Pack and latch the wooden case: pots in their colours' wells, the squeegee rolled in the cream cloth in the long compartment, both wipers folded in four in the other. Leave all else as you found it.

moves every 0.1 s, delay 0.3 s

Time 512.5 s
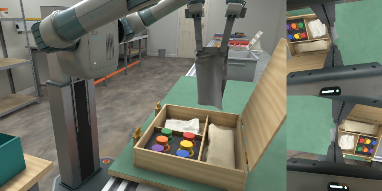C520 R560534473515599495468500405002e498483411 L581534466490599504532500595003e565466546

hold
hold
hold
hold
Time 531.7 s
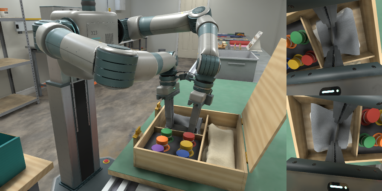C520 R530608447507599488450493413002e483530383 L549608436486599500549507587003e566504512

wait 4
R498500499500500500511 L498499498499500501510
R497500497499500501519 L497499496498500501517
R497499495 L496499495
R496498495500500500508 L496499496500500500506
R496498495501500499500 L496499496501500499500
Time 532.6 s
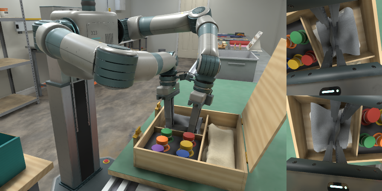C520 R529608446507599487451492413021e483530383 L549608435485599499549508587020e566504512

R496499495502500498508 L496499496502500499506
R496499495 L496499496
R496499495501500499507 L497499496501500499506
R496499495501500499500 L497500497501500499500
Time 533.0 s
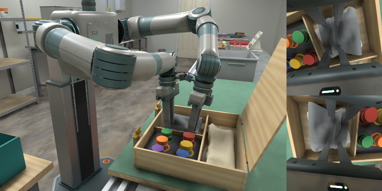C520 R528608445507599488450493413037e481530381 L548608434486599500549507587032e565504510

R497499496 L497500497
R497500497
hold
hold
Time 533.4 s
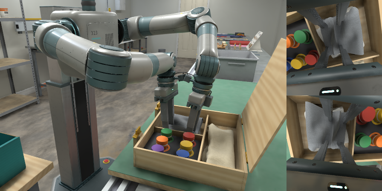C520 R528608443508599489450495413044e478530379 L547608432487599501549505587038e564504508

hold
R500499501
hold
hold
hold
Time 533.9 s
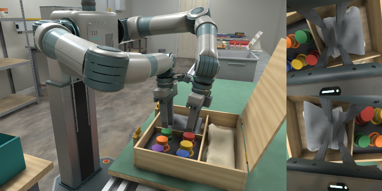C520 R527608443508599490450495413044e478530378 L547608432487599502549505587038e564504507

hold
R500499502
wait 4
R499495501 L500496501
R499491501 L501491501
R500485501 L502481502
R500481501 L504473503
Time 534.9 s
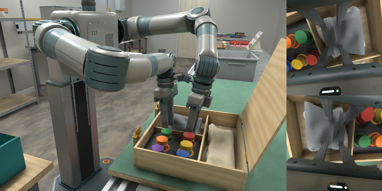C520 R527608443508599490450495413044e478530378 L547608432487599502549505587038e564504507

R500480502 L506466505
R500481502 L509464508
R500483502 L512463511499501500500
R500486502 L514465514497502499500
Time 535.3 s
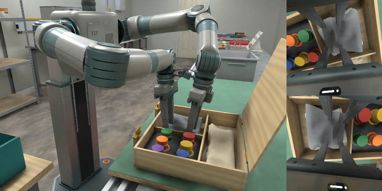C520 R528603443509599490450495413044e478527378 L548601432487599501550505587038e564500509

R500488502 L515466515492504498500
R501489502 L517467516486507496503e515476545
R501491502 L519468516482508495500
R502493502500500500497 L519469517480509495500
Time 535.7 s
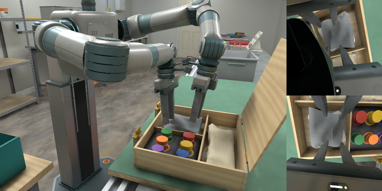C520 R528599443509599490450495413044e478524378 L552591436488599499551507586038e566494516

R502495502 L520470517479510495500
R503496502501500501500 L521471517479510495500
R505496502501499501495 L521471517479510495500
R507496502502499502492 L522471517479510495500
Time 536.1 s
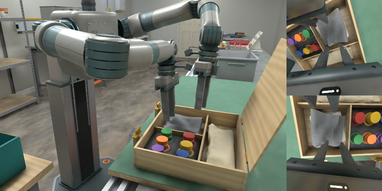C520 R528596444509599490450495413041e479523378 L558581440493598480559520578041e571487534

R508497502502499502494 L522471517479510495500
R509497502502499502491 L523472517479510495500
R510497501502498502500 L523472517479510495500
R510498501503498502494 L524472517479510495500
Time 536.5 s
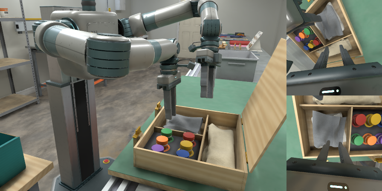C520 R530595444507599492451496413030e480523379 L565573446495591459569533565041e575487555

R510498501 L525472516479510495500
R510499501503498502494 L525472516478510495500
R510499501 L526472515478510495500
R510499501503498502496 L527472514478510495503
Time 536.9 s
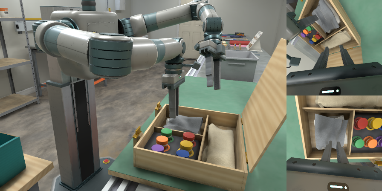C520 R534595444505600494453497412018e481523380 L573564451494580441577542548041e577493574

R510500501 L528472513479510495500
R510500501503498502497 L528472512479509495500
R509500500 L528472511479509495500
R508500500502499502500 L529472510478509495500
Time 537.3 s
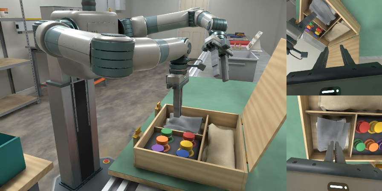C520 R537595445502600497454498411006e482523381 L581556455490565425584546529044e576504590

R506500500502499501500 L530472508478510494500
R504500500 L531472507478510494500
R502500500 L531473505478510494500
L531473503478510494503
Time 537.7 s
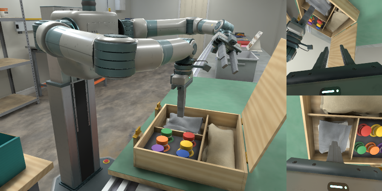C520 R540595445500600500456500410000e483524382 L592547459484545412589546508044e575517599

L531473501478510494500
L531474498478510495500
L531475495478509495500
L532477492478509495500
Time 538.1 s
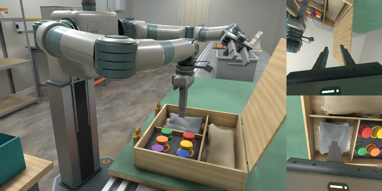C520 R541595445500600500456500410000e483524382 L600540460478529407591541491047e575530597

L532479488480508495500
L531482485483507496500
L527486483488505497500
L524490482
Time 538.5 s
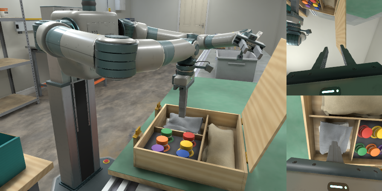C520 R541595445500600500456500410000e483524382 L611533458469509405591532473047e577540586

L518493484
L513495486
L507497491
hold
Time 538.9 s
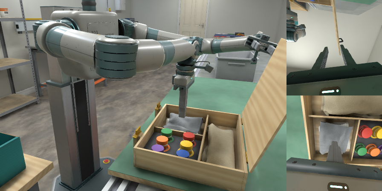C520 R541595445500600500456500410000e483524382 L620529453464500407590526466047e578541571

hold
hold
hold
hold
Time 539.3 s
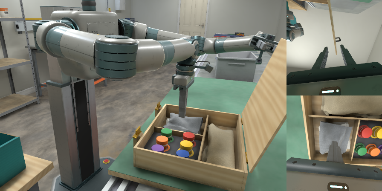C520 R541595445500600500456500410000e483524382 L622529451465500406590526466047e579540567

hold
R498499499 L498499499
hold
R498499499 L497498499
L497498499
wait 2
R501503499
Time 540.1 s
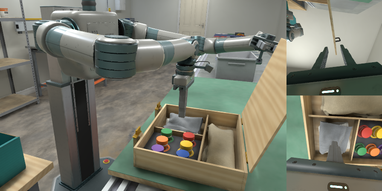C520 R541595445500600500456500410000e483524382 L622529451465500406590526466047e579540567

R504507499499500501500
R507513499498501501500
R509518500497501501500
R508521500497501501500
R506522500497501501500
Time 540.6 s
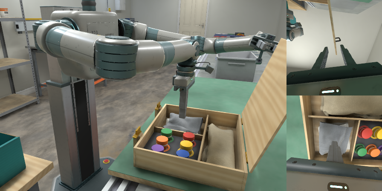C520 R542597445500600499456499410000e484525383 L622529451465500406590526466047e579540567

R503519499
R501515500498501501500
R501512500498500501500
R500509501498500501500
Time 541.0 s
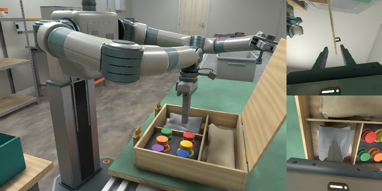C520 R544604445498600496455496411000e487528386 L622529451465500406590526466047e579540567

R500508501
R499506500499500500513
R498503498499500500500
R496501495498500501510
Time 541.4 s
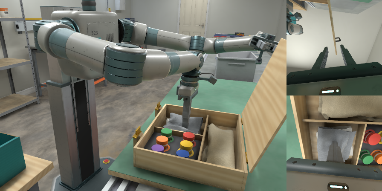C520 R545607445497600494455494411000e488530388 L622529451465500406590526466047e579540567

R495499493499500500500
R495499492500500500511
R495499492502500499500
R495499492502500499510
